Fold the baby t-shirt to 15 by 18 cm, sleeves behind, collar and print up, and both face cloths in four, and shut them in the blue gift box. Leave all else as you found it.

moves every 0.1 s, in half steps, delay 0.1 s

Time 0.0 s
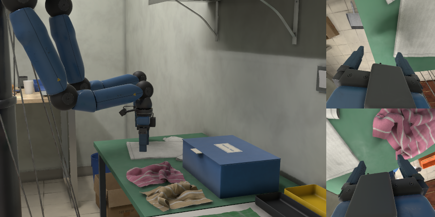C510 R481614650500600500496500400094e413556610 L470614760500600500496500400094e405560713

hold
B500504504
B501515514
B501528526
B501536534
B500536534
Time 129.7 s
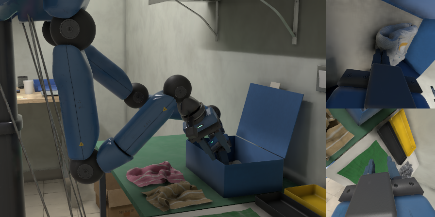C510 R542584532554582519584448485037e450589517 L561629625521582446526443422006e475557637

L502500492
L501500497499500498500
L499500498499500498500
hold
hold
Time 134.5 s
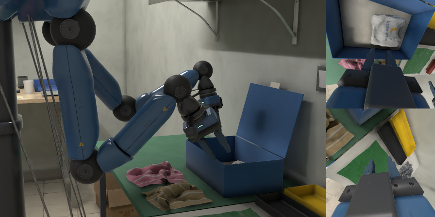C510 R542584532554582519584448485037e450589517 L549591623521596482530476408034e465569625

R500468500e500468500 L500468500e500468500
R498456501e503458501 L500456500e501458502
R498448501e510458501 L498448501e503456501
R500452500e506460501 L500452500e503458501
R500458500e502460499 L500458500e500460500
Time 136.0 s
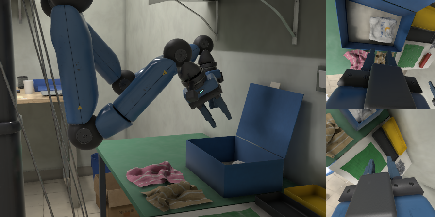C510 R542561532554582519584448485037e450565517 L549567623521596482530476408034e465545625

B500502500
L497498499 B500512500
B500527500
B500539499
B499543499
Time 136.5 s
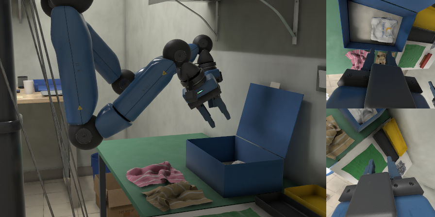C510 R540561537554582520584448485037e447565526 L547567628521596483530477407034e462545634

B499539500
B500528501
B500513500
hold
hold
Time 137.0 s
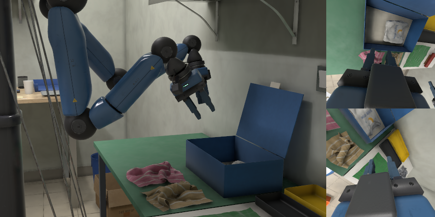C510 R534560556555582518584447485037e442565539 L541567647521596481530475408034e457545647

hold
hold
hold
hold
hold
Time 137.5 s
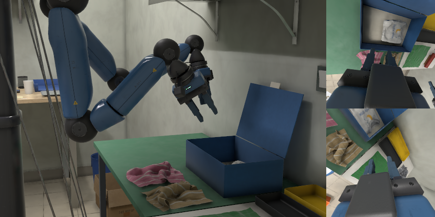C510 R534561553554582519584448485037e442565538 L542567644521596482530476408034e458545646

hold
hold
R500504500501502502497 L496500498
R495508510500504504500 L488502503502502499500
R490516522500506507500 L476506507504502500500
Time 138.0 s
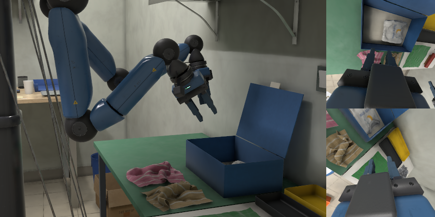C510 R535562553554582519584449484037e442565538 L541567643521596482530477407034e457546646

R489526528501508509500 L468510508506502499500
R486536534501512513497 L459514506510504496500
R484544538501516516500 L450518503512506497500
R482550544502518518500 L444520504512508497500
R482552547503518520497 L443524507512508497497
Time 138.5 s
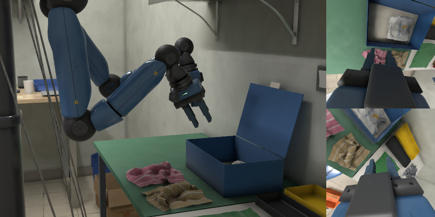C510 R531571562545588513587459474034e441565539 L530571645523597490525484405034e446553644

R482552551503518520500 L444526509512506497500
R483552553503520520500 L444526509512506497500
R484552550502520522500 L445526506514506496500
R484552547502518522497 L448528504512508497500
R486552549503518520500 L450530503511508498500
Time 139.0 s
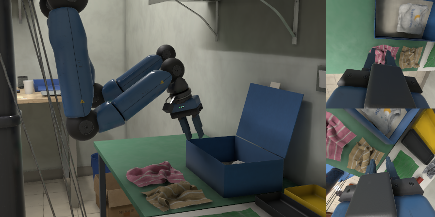C510 R526586576529595508587477457028e444565542 L515578647526597500519495402031e428561642

R485552552503518520500 L450530503510508501500
R487550555501518516500 L451530500507510503500
R487550559498518513500 L451532497503512505497
R489550563498518513500 L452536490501514506500
R488550564498518513497 L453536484501514506500
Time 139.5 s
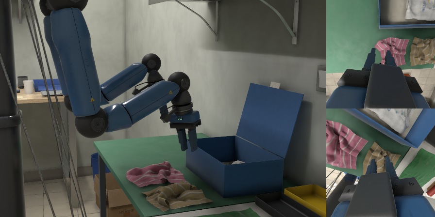C510 R523601592515599504580490441028e450563548 L501587647524597504509502400031e413564640

R488550561498518513500 L453536482501514506500
R490550556500518512500 L452538480502514508500
R492552545500518512500 L456540478502514508500
R494554532498516513500 L456542475501512506497
R496556517499510510500 L458542474501512506500
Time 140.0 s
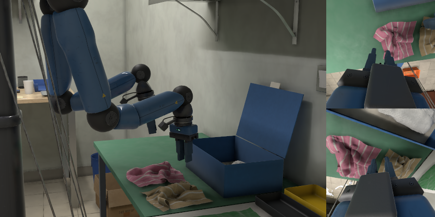C510 R520616607503600500570498428025e458561556 L488598641518598503495504400024e400565640

R499556506500506504500 L463538474501512506500
R500552500 L470532478500510504500
R500542500 L477526481499508503500
R500528500 L485516488499504503500
R500516500 L491510494501502502500
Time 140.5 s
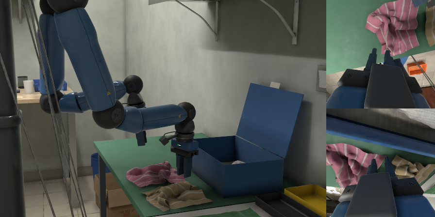C510 R520630608500600500567500425025e459560557 L480607635514599502486504401025e393565640

L495504496
R500502500 L497502499
hold
hold
L500498500
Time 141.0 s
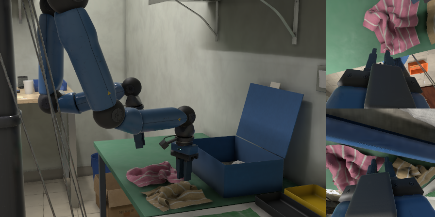C510 R520631608500600500567500426025e459560557 L479608635514599503485505401025e392565640

hold
R498498501 L501498502
hold
R498500501
L498500501
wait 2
R501502502
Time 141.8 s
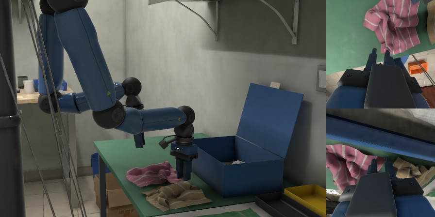C510 R519631608500600500567500426025e459560557 L479608635514599503485505401025e392565640

R501506502
R498510501
R498512501
R499510503
R499508503502500499495
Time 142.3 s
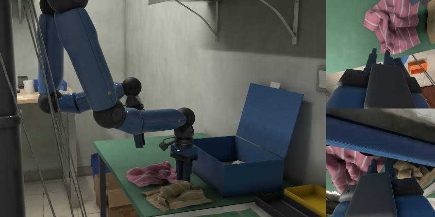C510 R519633609500600500567500426025e460560558 L479608635514599503485505401025e392565640

hold
R497504502500500500490
R497504502
R497504502500500500497
R495504503
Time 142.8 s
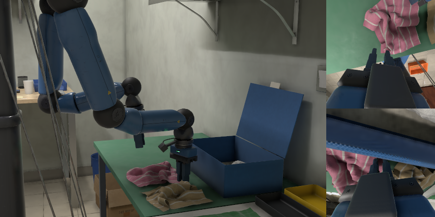C510 R519634610500600500567500426012e459560558 L479608635514599503485505401025e392565640

R495504503500500500497
R495504503
R497504502498500501497
R496504500
R496504500500500500504
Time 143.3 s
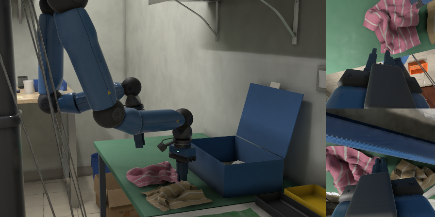C510 R518634611500600500567500426002e459560559 L479608635514599503485505401025e392565640

R497504502
hold
hold
R497504499501500502495
hold
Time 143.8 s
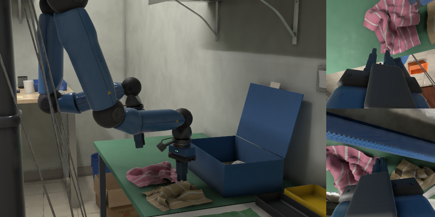C510 R518634611500600500567500426003e459560558 L479608635514599503485505401025e392565640

hold
hold
R499504498
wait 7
R499498498
R499490498500500500518
